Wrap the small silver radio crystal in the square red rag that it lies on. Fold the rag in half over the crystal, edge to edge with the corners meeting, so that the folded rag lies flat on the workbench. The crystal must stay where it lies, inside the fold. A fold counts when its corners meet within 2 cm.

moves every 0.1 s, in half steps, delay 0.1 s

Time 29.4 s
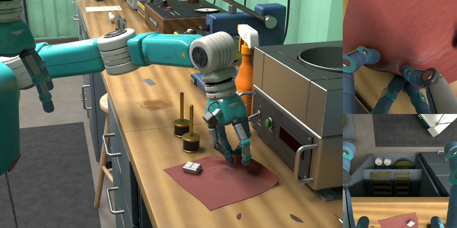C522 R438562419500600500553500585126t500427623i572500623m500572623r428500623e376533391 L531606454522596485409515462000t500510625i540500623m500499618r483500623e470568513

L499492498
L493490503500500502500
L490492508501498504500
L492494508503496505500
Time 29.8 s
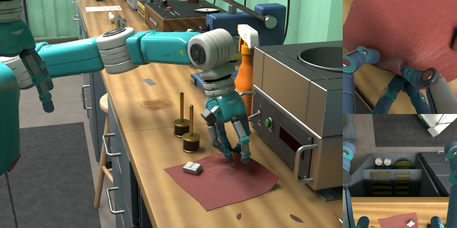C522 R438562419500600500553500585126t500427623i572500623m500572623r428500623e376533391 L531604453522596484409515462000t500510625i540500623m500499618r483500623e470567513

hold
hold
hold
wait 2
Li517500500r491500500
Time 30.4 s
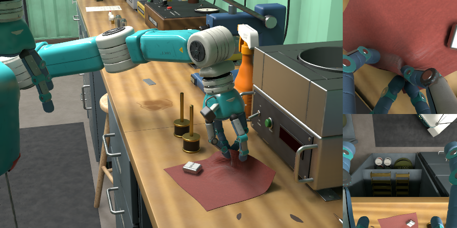C522 R438562419500600500553500585126t500427623i572500623m500572623r428500623e376533391 L530603454521597486409514461000t500510625i540500623m500499618r483500623e469566513

Lr489500501
Li517500499r489500501
Li517500497r487500501
Li517500496r487500501
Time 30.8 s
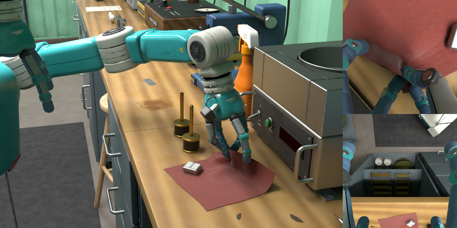C522 R438562419500600500553500585126t500427623i572500623m500572623r428500623e376533391 L530603454521597486409514461000t500510625i557500623m500499618r473500623e469566513

Li517500495r487500500
Li517500494r487500500
Li514500494r489500499
Li511500495
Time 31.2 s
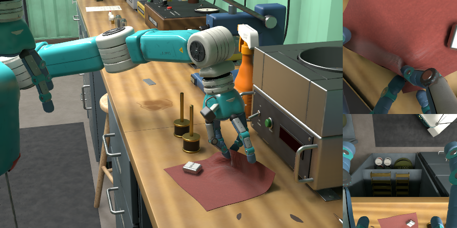C522 R438562419500600500553500585126t500427623i572500623m500572623r428500623e376533391 L530603454521597486409514461000t500510625i578500618m500499618r458500624e469566513

Li509500496
Li507500497
Li506500497
L500500502i506500496
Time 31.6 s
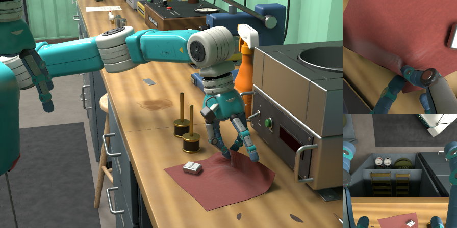C522 R438562419500600500553500585126t500427623i572500623m500572623r428500623e376533391 L530603454521597486409514461000t500510625i589500613m500499618r452500623e469566513

L497496505502494500500i506500496
L494492509506488499500i506500496
L491486510511488498500i505500496
L489482512513490499500
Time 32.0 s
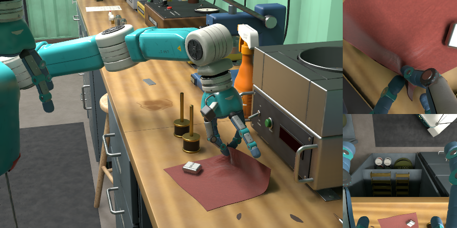C522 R438562419500600500553500585126t500427623i572500623m500572623r428500623e376533391 L529602455522597490411516456000t500510625i596500608m500499618r452500623e469565513

L491482510511494498500
L494488509509498498500
L497494505506500499500
hold
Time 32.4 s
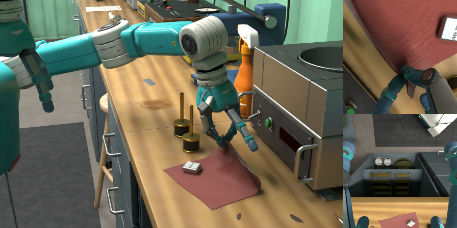C522 R438562419500600500553500585126t500427623i572500623m500572623r428500623e376533391 L527598458523597499413520454000t500510625i597500607m500499618r452500623e468563511

hold
hold
hold
hold
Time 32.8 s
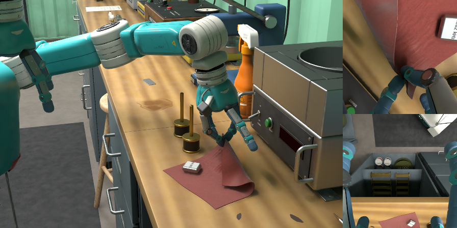C522 R438562419500600500553500585126t500427623i572500623m500572623r428500623e376533391 L527598458523597499413520455000t500510625i597500607m500499618r452500623e467563511

hold
hold
hold
hold
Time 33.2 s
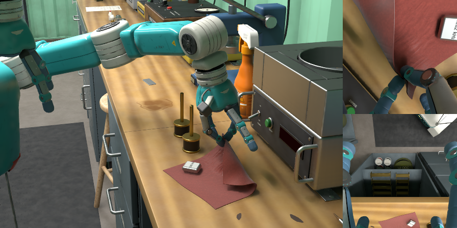C522 R438562419500600500553500585126t500427623i572500623m500572623r428500623e376533391 L527598458523597499413520455000t500510625i597500607m500499618r452500623e467563511

hold
hold
hold
hold
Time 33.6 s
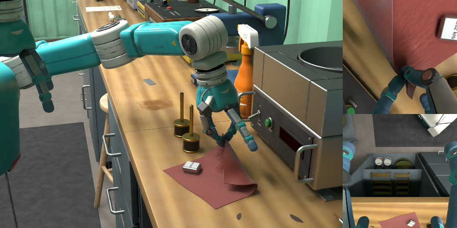C522 R438562419500600500553500585126t500427623i572500623m500572623r428500623e376533391 L527598458523597499413520455000t500510625i597500607m500499618r452500623e467563511

hold
hold
hold
hold
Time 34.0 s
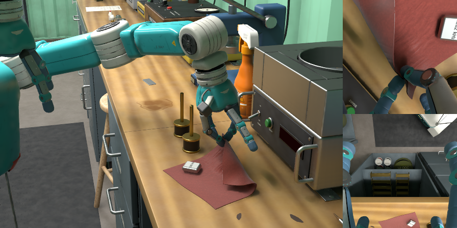C522 R438562419500600500553500585126t500427623i572500623m500572623r428500623e376533391 L527598458523597499413520455000t500510625i597500607m500499618r452500623e467563511

L493500496502492499500
L484498488507486496500
L474498482510484494500
L468498478510482494500
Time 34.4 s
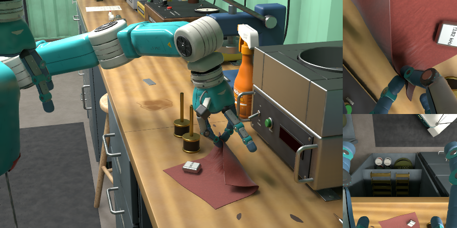C522 R438562419500600500553500585126t500427623i572500623m500572623r428500623e376533391 L525598456525597504417524449000t500510625i597500607m500499618r452500623e466562509

L468498480509486496500
L464500477508492500500
L466502480505496503500
L468506480505498505500
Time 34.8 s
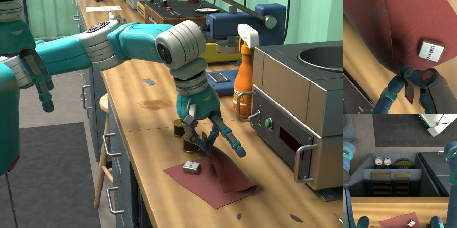C522 R438562419500600500553500585126t500427623i572500623m500572623r428500623e376533391 L517598451526596513422529444000t500510625i597500607m500499618r452500623e463561504

L468510480503500505500
L470514481501500502500
L476516486501500502500
L484514490
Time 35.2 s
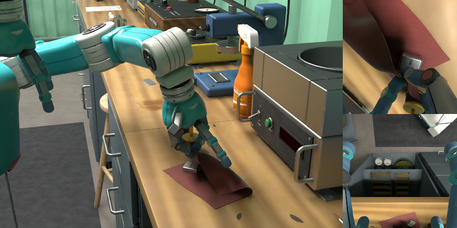C522 R438562419500600500553500585126t500427623i572500623m500572623r428500623e376533391 L510600447523596515422528444000t500510625i597500607m500499618r452500623e462562501

L491508494
hold
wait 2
L499504498
L493506494
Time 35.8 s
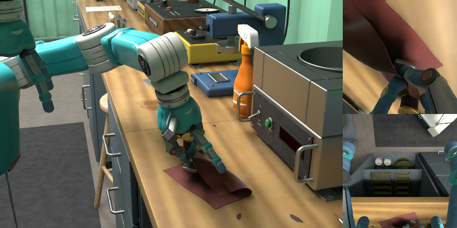C522 R438562419500600500553500585126t500427623i572500623m500572623r428500623e376533391 L508601446523596515422527444000t500510625i597500607m500499618r452500623e462562500

L489508493
L488510491
L490514491
L492516492
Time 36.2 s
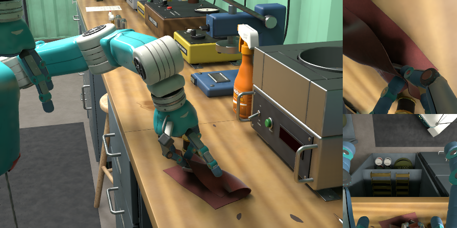C522 R438562419500600500553500585126t500427623i572500623m500572623r428500623e376533391 L506602445523596515422527444000t500510625i597500607m500499618r452500623e461563500

L493514494
L495510497
hold
hold
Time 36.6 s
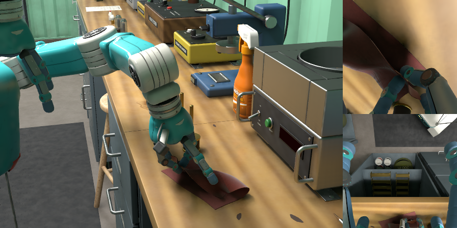C522 R438562419500600500553500585126t500427623i572500623m500572623r428500623e376533391 L504605443523596515422527444000t500510625i597500607m500499618r452500623e462564500

L502502500
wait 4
L501500496
L502502492502502500500
L503502488502504500500
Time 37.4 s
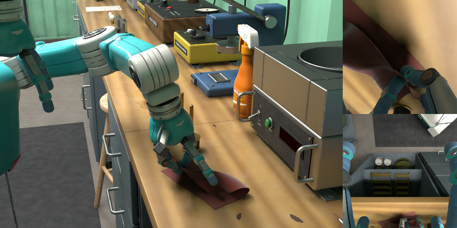C522 R438562419500600500553500585126t500427623i572500623m500572623r428500623e376533391 L504605443523596515421527444000t500510625i597500607m500499618r452500623e461564499

L504502484500506500500
L506502485498508500500
L507502487499508498500
L507502489499506498500
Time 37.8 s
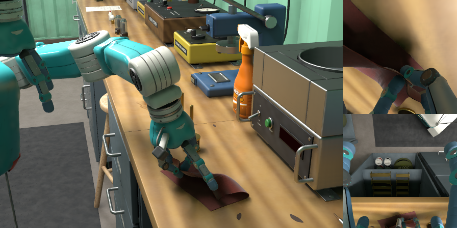C522 R438562419500600500553500585126t500427623i572500623m500572623r428500623e376533391 L505606439523596514419527448000t500510625i597500607m500499618r452500623e458565495

L504502491499506498500
hold
hold
hold
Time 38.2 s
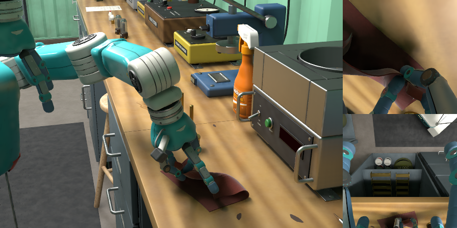C522 R438562419500600500553500585126t500427623i572500623m500572623r428500623e376533391 L506606437525596513417528451000t500510625i597500607m500499618r452500623e457566493

L501496506496500499500
L499490514492500500500
L497484522487498501500
L498482524485498501500
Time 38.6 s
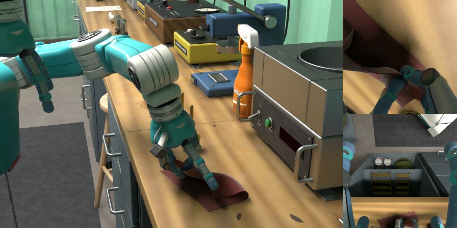C522 R438562419500600500553500585126t500427623i572500623m500572623r428500623e376533391 L506605439526596510417527450000t500510625i597500607m500499618r452500623e460564498

L502478525482496498500
L505476524480494499500
L507476524479496501500e519478560
L510476521481498502500e514484553
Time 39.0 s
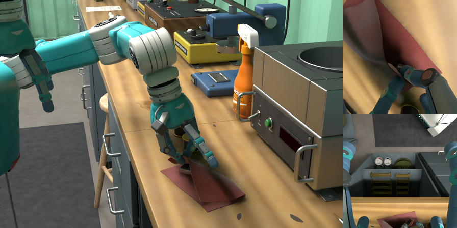C522 R438562419500600500553500585126t500427623i572500623m500572623r428500623e376533391 L506599444526596498419521445000t500510625i597500607m500499618r452500623e467560512

L511478515483498502500
L512486509487498503500
L509494506
hold
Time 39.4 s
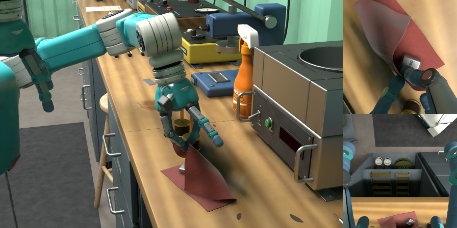C522 R438562419501600500553500585126t500427623i572500623m500572623r428500623e376532391 L508595447525596486420512441000t500510625i597500607m500499618r452500623e470558521

hold
hold
hold
L499506494506502499500
L496510489511504498500
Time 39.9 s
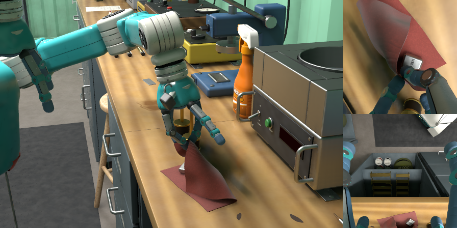C522 R438562419500600500553500585126t500427623i572500623m500572623r428500623e376532391 L508594447525596486420512441000t500510625i597500607m500499618r452500623e470558521

L493512484515504499500
L493516484519504498500
L491518484521504497500
L490518483521504497500
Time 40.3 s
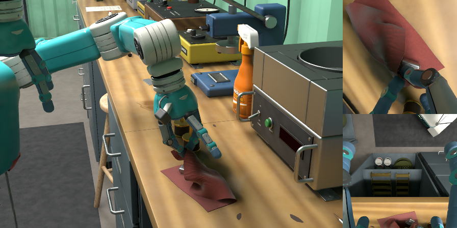C522 R438562419500600500553500585126t500427623i572500623m500572623r428500623e376532391 L507597444526597497418520446000t500510625i597500607m500499618r452500623e467558513

L489518487519504496500
L486520491519504496500
L485522492518502494500
L487522495517500490500
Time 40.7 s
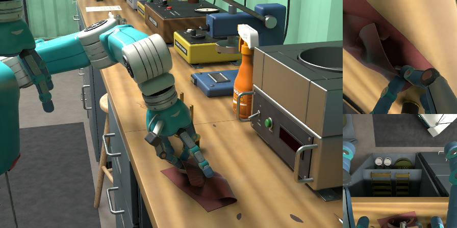C522 R438562419500600500553500585126t500427623i572500623m500572623r428500623e376532391 L504602441529595511417530452000t500510625i597500607m500499618r452500623e462560503

L488518499514500491500
L490514500512500493500
hold
L500504500
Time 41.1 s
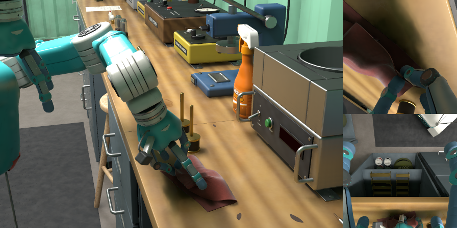C522 R438562419500600500553500585126t500427623i572500623m500572623r428500623e376532391 L502605441535591521420540456000t500510625i597500607m500499618r452500623e460562499

hold
hold
hold
Lt500497498m500491505r490500500
Lm500492502r491500501
